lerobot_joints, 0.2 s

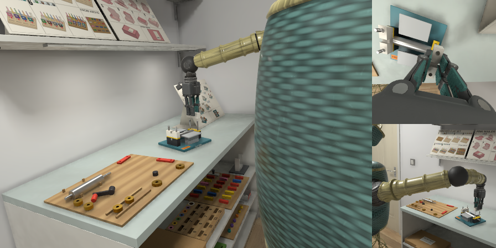R joints 116 43 56 86 -70 -76 30, 844 -321 149, 0 0 -100, 8 -100 0, 19. Torso joints 621. Base. Camera -102 480 395, 76 -60 -24, -63 -77 -7
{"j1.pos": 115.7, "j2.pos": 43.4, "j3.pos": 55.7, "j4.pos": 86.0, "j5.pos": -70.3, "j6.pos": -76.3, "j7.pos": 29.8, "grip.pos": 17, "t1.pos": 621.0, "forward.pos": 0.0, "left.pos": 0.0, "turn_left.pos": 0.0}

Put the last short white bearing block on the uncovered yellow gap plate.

{"j1.pos": 115.7, "j2.pos": 43.4, "j3.pos": 55.7, "j4.pos": 86.1, "j5.pos": -70.3, "j6.pos": -76.2, "j7.pos": 29.6, "grip.pos": 0, "t1.pos": 620.9, "forward.pos": 0.0, "left.pos": 0.0, "turn_left.pos": 0.0}
